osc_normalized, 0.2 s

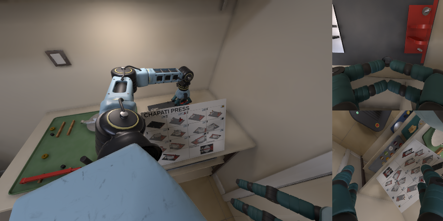R 264 -25 1157, 0 39 -92, -48 81 34, 112, tips 19 -66 131, 19 66 131, -19 66 131, -19 -66 131. L 449 488 932, -1 0 -100, 97 -22 -1, 6, tips 19 11 109, 19 -12 110, -19 -7 108, -19 6 108. Base. Head 60 46. Camera 95 71 1438, 35 60 -72, 87 -50 0

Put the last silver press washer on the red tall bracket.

[0.000, -0.002, 0.000, 0.000, 0.000, 0.000, -1.00, 0.000, 0.000, 0.000, 0.000, 0.000, 0.000, 0.000, 0.000, 0.000, 0.000, 0.000, 0.000, 0.000, 0.000, 0.000, 0.000, 0.000, 0.000, 1.00, 0.000, 0.000, 0.000, 0.000, 0.000, 0.000, 0.000, 0.000, 0.000, 0.000, 0.000, 0.000, 0.227, -0.056, -0.003, 0.000, 0.000]
